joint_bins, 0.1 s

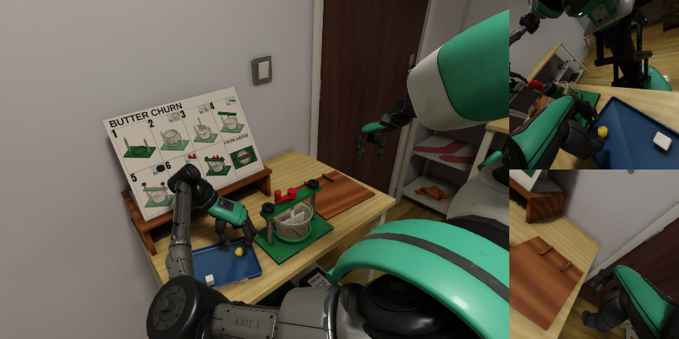R joints 122 91 -114 120 -112 58 -143, 483 -362 123, 0 1 -100, 100 -2 0, 44, tips 15 17 124, 23 77 126, 6 76 125, -10 40 66, -22 39 59. L joints 68 34 -54 72 98 -105 -95, 501 165 51, -1 0 -100, 65 76 0, 29, tips 15 -25 124, 24 -69 125, 6 -69 125, -10 -40 66, -22 -39 59. Torso joints 227. Base. Camera 16 407 601, 71 -47 -52, -59 -80 -8

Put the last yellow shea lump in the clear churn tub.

128 128 128 128 128 128 128 116 128 128 128 128 128 128 128 128 128 128 128 128 128 128 128 128 128 128 127 128 128 127 78 128 128 128 128 128 128 128 128 128 128 128 128 128 128 128 128 128 128 128
